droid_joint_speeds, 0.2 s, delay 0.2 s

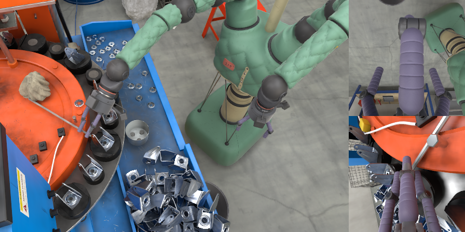R joints -3 76 -4 34 -17 24 27, 937 -116 969, 78 14 -61, -17 -89 -42, 27. L joints 6 14 12 105 -26 50 11, 481 276 964, 0 0 -100, 0 -100 0, 102. Torso joints 185. Camera 1125 430 1940, -40 -33 -85, -71 70 6

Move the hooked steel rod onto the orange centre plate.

[0.00, 0.04, -0.02, -0.05, 0.02, 0.03, -0.02, 0.73, 0.00, 0.00, 0.00, 0.00, 0.00, 0.00, 0.00, 0.00, 0.000]
